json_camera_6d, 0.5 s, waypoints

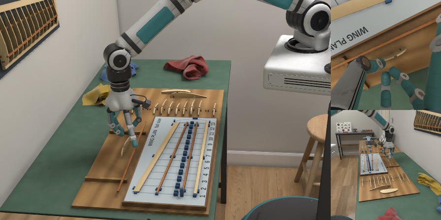R -129 66 1543, 6 89 45, -100 6 1, 12, tips 0 -14 147, 112 -36 130, 8 11 147, -8 11 146, -113 -37 129. Base. Camera 840, -5 -89 -46
{"arm": {"position": [-0.129, 0.066, 1.543], "rotation": [0.024, 0.452, -0.892, -0.998, 0.063, 0.005], "gripper": 0.012, "thumb": [0.000, -0.014, 0.147], "index": [0.112, -0.036, 0.130], "middle": [0.008, 0.011, 0.147], "ring": [-0.008, 0.011, 0.146], "little": [-0.113, -0.037, 0.129]}, "base": [0.000, 0.000, 0.000]}

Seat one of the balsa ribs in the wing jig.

{"arm": {"position": [-0.134, 0.086, 1.555], "rotation": [-0.163, 0.456, -0.875, -0.985, -0.025, 0.170], "gripper": 0.012, "thumb": [0.000, -0.014, 0.147], "index": [0.113, -0.037, 0.129], "middle": [0.008, 0.011, 0.147], "ring": [-0.008, 0.011, 0.146], "little": [-0.112, -0.037, 0.129]}, "base": [0.000, 0.000, 0.000]}
